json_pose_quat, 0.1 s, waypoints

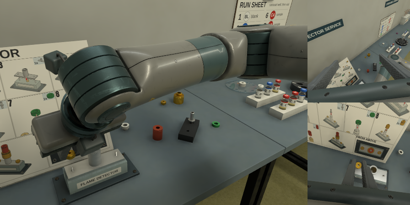R 630 67 98, 63 5 -77, 8 -100 0, 18. L 555 41 590, 60 -58 -55, -67 -74 6, 128. Camera 238 143 402, 72 -52 -46, -57 -82 3
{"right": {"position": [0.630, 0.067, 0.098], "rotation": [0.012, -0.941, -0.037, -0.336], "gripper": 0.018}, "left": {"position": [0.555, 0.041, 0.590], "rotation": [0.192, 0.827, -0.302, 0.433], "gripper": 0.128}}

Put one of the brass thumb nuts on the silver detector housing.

{"right": {"position": [0.630, 0.069, 0.084], "rotation": [0.011, -0.942, -0.031, -0.334], "gripper": 0.000}, "left": {"position": [0.555, 0.040, 0.590], "rotation": [0.191, 0.827, -0.303, 0.433]}}
